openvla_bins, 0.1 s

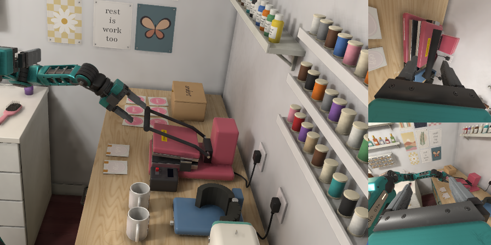R -371 -150 912, 9 -28 96, 99 10 -7, 94. L -166 -37 1454, 74 58 35, 67 -67 -32, 60. Camera 869, 11 -88 -47

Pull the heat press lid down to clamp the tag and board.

128 128 128 128 128 128 255 125 126 126 128 128 128 162
